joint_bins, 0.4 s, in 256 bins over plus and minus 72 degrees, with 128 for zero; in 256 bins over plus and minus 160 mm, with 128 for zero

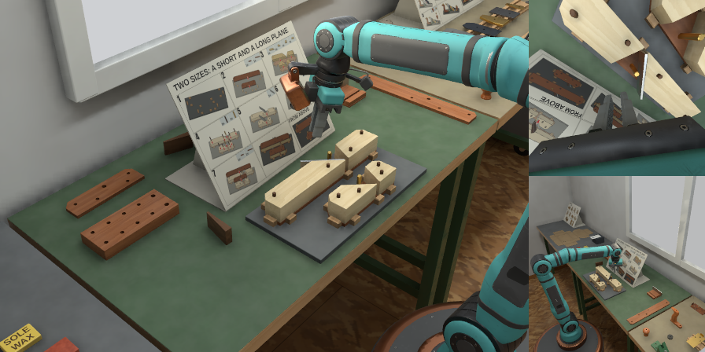R joints 34 -13 113 9 75 -61, 477 -241 958, 16 8 -98, -42 91 1, 15. Base. Camera 340 978 1730, 17 -79 -60, -98 -20 -1

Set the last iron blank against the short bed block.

147 136 119 130 137 83 51 128 128 128
